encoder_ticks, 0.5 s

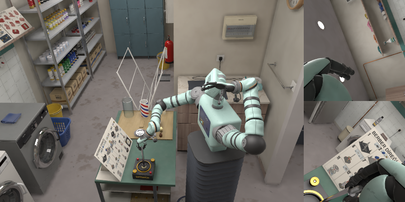R joints 59 34 -60 104 68 -110 113, 484 -68 1111, -1 1 -100, 100 -10 -1, 5, tips 11 30 104, 20 50 105, 5 44 103. L joints 160 93 -54 126 138 -132 52, 154 255 1711, 81 55 -21, -58 69 -44, 81, tips 13 10 103, 18 -89 104, 3 -90 105. Torso joints 445. Base. Camera 548 1127 2340, -11 -81 -57, -98 17 -6
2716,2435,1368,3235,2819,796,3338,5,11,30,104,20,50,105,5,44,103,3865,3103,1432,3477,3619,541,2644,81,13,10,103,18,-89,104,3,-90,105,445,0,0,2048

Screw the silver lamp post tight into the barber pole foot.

2748,2333,1361,3140,2978,478,3775,0,17,47,98,18,39,101,4,41,102,3861,3106,1433,3480,3616,545,2641,81,13,10,103,18,-89,104,3,-90,105,446,0,0,2048
